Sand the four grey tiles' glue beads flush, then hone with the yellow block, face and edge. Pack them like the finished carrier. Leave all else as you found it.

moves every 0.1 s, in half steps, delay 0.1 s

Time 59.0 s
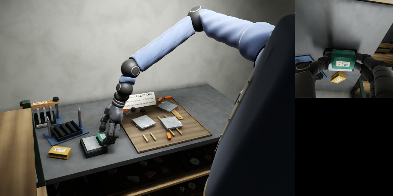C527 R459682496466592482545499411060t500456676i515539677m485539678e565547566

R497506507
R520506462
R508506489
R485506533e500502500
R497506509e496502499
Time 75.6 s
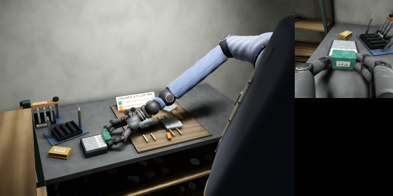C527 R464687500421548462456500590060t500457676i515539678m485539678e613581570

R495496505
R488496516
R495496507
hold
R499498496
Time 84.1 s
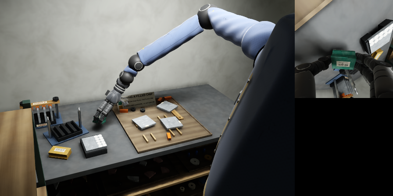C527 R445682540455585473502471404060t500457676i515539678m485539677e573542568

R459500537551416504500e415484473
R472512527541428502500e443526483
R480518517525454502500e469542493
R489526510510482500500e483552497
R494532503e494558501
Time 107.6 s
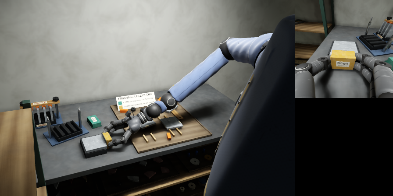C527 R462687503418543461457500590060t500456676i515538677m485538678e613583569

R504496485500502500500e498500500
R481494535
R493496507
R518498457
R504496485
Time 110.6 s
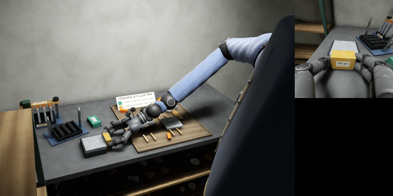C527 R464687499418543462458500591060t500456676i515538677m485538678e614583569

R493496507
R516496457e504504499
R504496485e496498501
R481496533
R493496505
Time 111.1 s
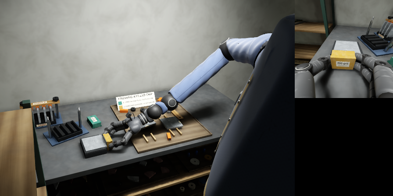C527 R462687502418543462458500591060t500456676i515538677m485538678e613583569

R518498457
R504496485
R481494533e490494502
R493496507e494496501
R517498453e502508498
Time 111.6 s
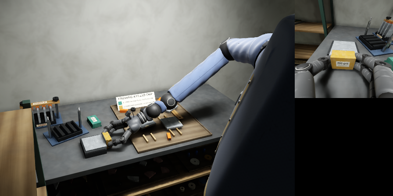C527 R461687504418543462458500591060t500456676i515538677m485538678e613583569

R513498466
R495496507
R489496518
hold
hold
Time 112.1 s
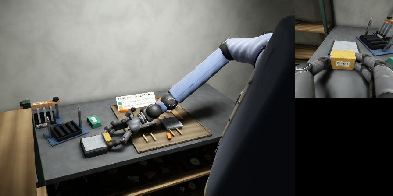C527 R463687501418543462458500591060t500456676i515538677m485538678e613583569

hold
hold
R506496477
R511496468
R493496505
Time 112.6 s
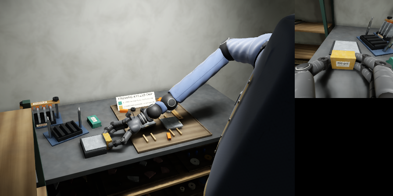C527 R464687499418543462458500591060t500456676i515538677m485538678e614584569

R477496544e488492502
R491496509e492494501
R516498457
R505498483
R483496533
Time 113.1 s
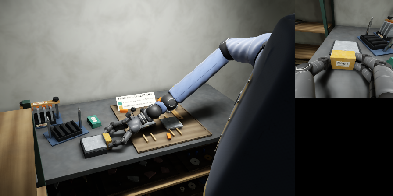C527 R462687502418543462458500591060t500456676i515538677m485538678e613583569

R493496505
R516496457e502504500
R503496483e494498501
R481496533
R493496507
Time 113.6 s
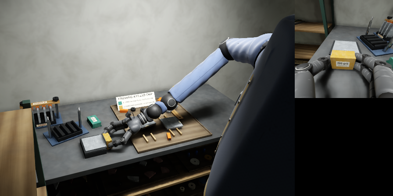C527 R462687503418543462458500591060t500456676i515538677m485538678e613583569

R517498455
R505498483
R481494533
R493496507e494496501
R516498457
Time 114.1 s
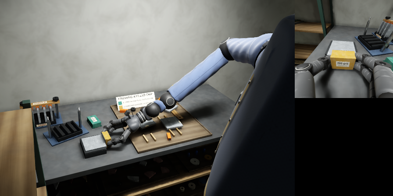C527 R462687503418543462458500591060t500456676i515538677m485538678e613583569

R504496485
R483496533
R495496505
R517498455e500502500
R503496483m500481496
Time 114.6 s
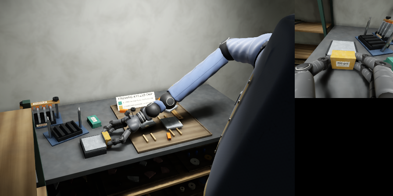C527 R464687499418543462458500591060t500456676i515538677m485538678e613583569

R481494535
R493496507
R517500455
R505498483
R483494533e492494501
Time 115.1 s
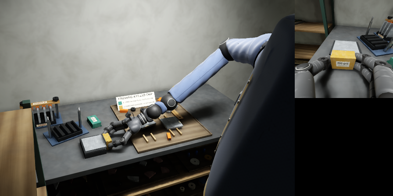C527 R463687500418543462458500591060t500456676i515538677m485538678e613584569

R495496507e492494501
R518498457
R505498483
R483496533
R493496507
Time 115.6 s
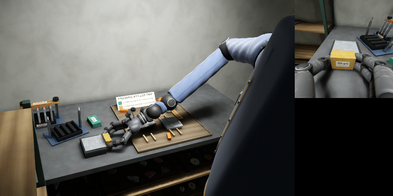C527 R461687503418543462458500591060t500456676i515538677m485538678e613583569

R517498455
R505496483e498500500
R483494533
R493496507
R518498457
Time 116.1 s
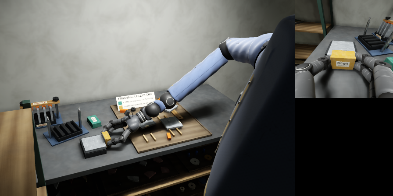C527 R462687502418543462458500591060t500456676i515538677m485538678e613583569

R505498483
R483496533e490494502
R495496505
R517498455
R505498483
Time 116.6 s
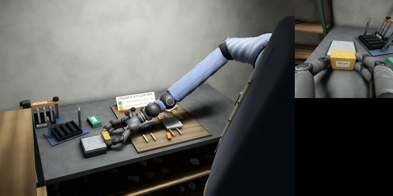C527 R463687499418543462458500591060t500456676i515538677m485538678e613584569

R481496535
R493496507e494496501
R519498453e500500500
R513496464e502502500
R495496505
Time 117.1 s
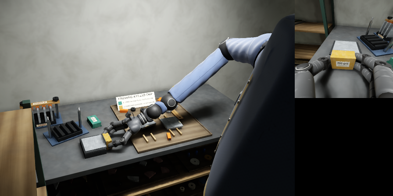C527 R464687499418543462458500591060t500456676i515538677m485538678e613583569

R489496518
hold
hold
hold
hold
R519488507
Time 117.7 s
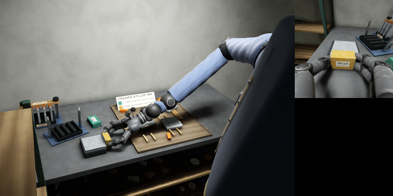C527 R462687501418543462458500591060t500456676i515538677m485538678e613583569

R541474516
R552452520502500498500
R549432517505498495500
R536418513517492495500e555440504
R521418507533484501500e539440504
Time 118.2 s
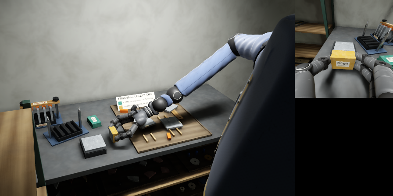C527 R473674506420547463456495590060t500456676i515538677m485538678e628572570

R508440501553470514500
R502470500569458526500
R500484498576450531500
R500488498576450531500
R497490494576450531500e492486503
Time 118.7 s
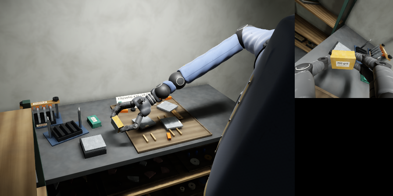C527 R474665507422552464437438547060t500456676i515538677m485538678e631566571

R493494493576450531500e486488504
R484496490576448531500e474492504
R474500488577442526500e457486507
R454504481580436520500e425480510
R429514471579428514500e386492508
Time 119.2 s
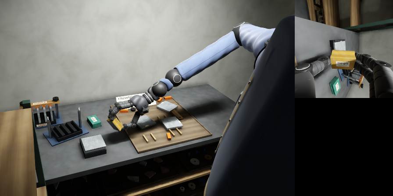C527 R470665505426556462452417470060t500456676i515538677m485538678e620562572

R409520464576422508500e366520501
R401522461572418507500e357544490
R405520462564418506500e357556480
R414518465554420508500e366558472
R419518464548422507500e361540465
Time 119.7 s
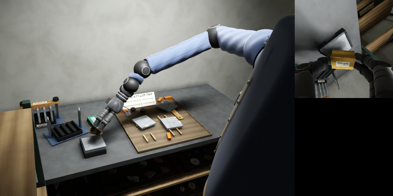C527 R446672496450576458511457410060t500456676i515538677m485538678e582573569

R422518466542422508500
R418516466538420508500e347484451
R420518468533422507500e349490441
R422518468528422508500
R426518469523424506500e360486423
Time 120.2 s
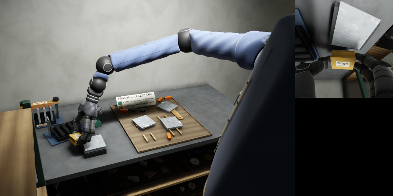C527 R425679488476587458575489435060t500456676i515538677m485538678e542572554

R433518472519424507500e363488414
R443524474515428506500
R459526482511452504500
R478528489507482503500
R493534497
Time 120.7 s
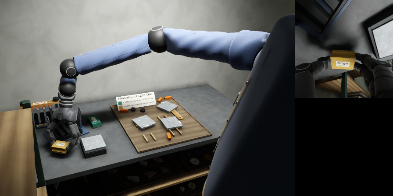C527 R410686482495592460599499486060t500456676i515538677m485538678e516569536

R500532500
R501522496
R499506496500500500500
R499504496t500526494i500481497
hold
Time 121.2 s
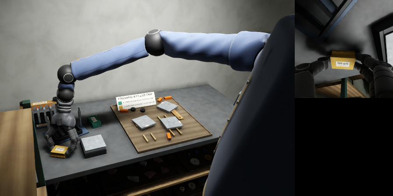C527 R409691482496592460599499487060t500456676i515538677m485538678e514571534

Rt500523495i500483497m500484496
R501504496501500504500t500509499i500493499m500493499
Rt500499500i500500499m500501500
Rt500498500i500501500m500501500
Rt500498500i500503501m500503500
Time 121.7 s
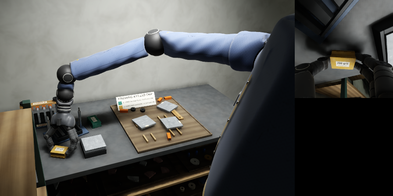C527 R409691482495592461599499487064t500453676i515539676m485540678e514571534

Rt500498500i500504501m500503500
Rt500492500i500514502m500514500
Rt500482500i500526502m500521500
Rt500478499i500533501m500520500
Rt500489500i500533500m500512500
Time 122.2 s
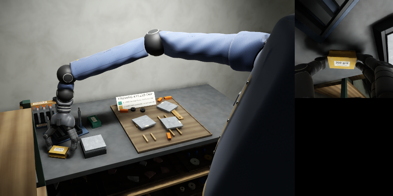C527 R409691482495592461599500487099t500435676i515554678m485559678e514571534

Rt500499500i500526498
Rt500504501i500516498
Ri500508499
Rt500502500i500501500
Ri500496501
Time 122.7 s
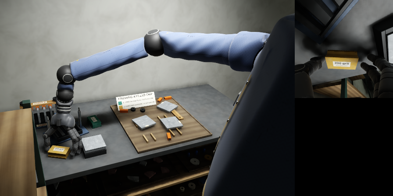C527 R409692482496592461599499487114t500434677i515579676m485563678e514571534

Ri500493501
Ri500490502
Ri500487502
Ri500485502
Ri500484502
Ri500484502
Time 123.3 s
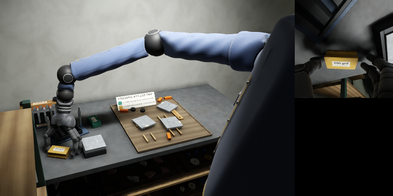C527 R409691482496592461599499487109t500435677i515571677m485563678e514571534

Ri500485502
R500500498i500485502
R501482504i500486501
R502458510
R504440514i500501500
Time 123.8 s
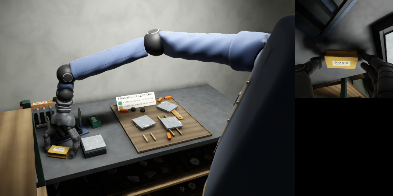C527 R409689483495592461599499487102t500435677i515556678m485563678e516569536

R506436511i500507500
R503456508i500508500
R502482500
hold
hold
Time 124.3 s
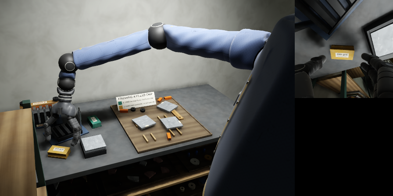C527 R410679485494592461599500487105t500435677i515562678m485563678e518564538

R528484496497520496500t500509500i500494500m500494500
R558468493495542495500t500514500i500489500m500489500
R582456495493558493500i500489500m500489500
R592450492489568492500i500489500m500489500
R595452489484572490500t500503500i500488500m500489500e632526568
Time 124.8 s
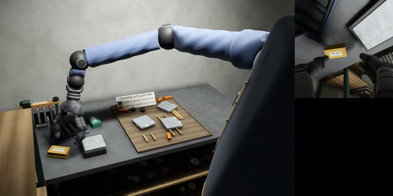C527 R423672485485591461589495454083t500448677i515553678m485553678e540568554

R599456487480572491500t500503500i500488500m500488500e633524560
R603462486476574490500t500510500i500488500m500488500e640526553
R612472489472578490500t500512500i500490500m500488500
R620482489468580491500t500512500i500494500m500494500
R622492491462582490500t500505500i500496500m500495500
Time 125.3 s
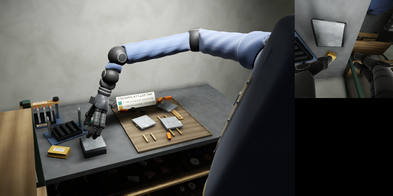C527 R454662482462584463529472408053t500460677i515536678m485536679e580576568

R608498501454584491500t500505500
R573504529450584492500t500503499i500496499m500496499e657516508
R533516556446582490500t500501500i500499500m500499500e628512500
R493544572442580493500t500501500e594526491
R471568573443574495500i500501500m500501500
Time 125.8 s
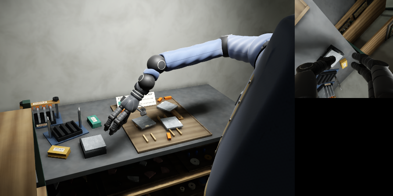C527 R469663490442574465463438431046t500464676i515533678m485533678e615582569

R471576559451558498500
R477570536465540499500
R482558515484520500500
R486542500496506501500
R491526495
